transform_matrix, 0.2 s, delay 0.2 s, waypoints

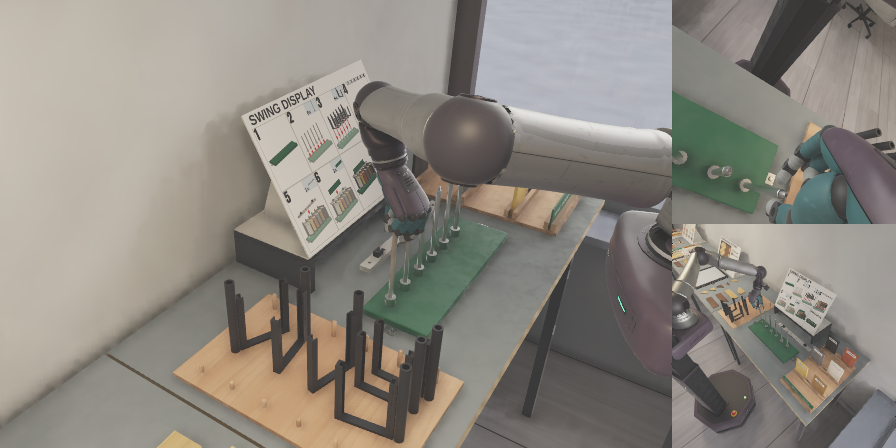R 474 -168 174, 26 -16 -95, -83 47 -30, 8, tips 15 31 124, 17 63 125, 7 45 63, -10 42 57, -22 41 51. Base. Camera 393 773 773, 17 -83 -53, -98 -21 1
matrix: -0.499 -0.826 0.262 0.474 -0.866 0.474 -0.156 -0.168 0.004 -0.304 -0.953 0.174; gripper: 0.008; thumb: 0.015 0.031 0.124; index: 0.017 0.063 0.125; middle: 0.007 0.045 0.063; ring: -0.010 0.042 0.057; little: -0.022 0.041 0.051
base: 0.000 0.000 0.000

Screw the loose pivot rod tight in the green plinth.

matrix: -0.421 -0.864 0.274 0.475 -0.907 0.400 -0.132 -0.169 0.004 -0.304 -0.953 0.173; gripper: 0.013; thumb: 0.015 0.027 0.124; index: 0.015 0.066 0.125; middle: 0.007 0.044 0.074; ring: -0.010 0.040 0.063; little: -0.022 0.040 0.057
base: 0.000 0.000 0.001
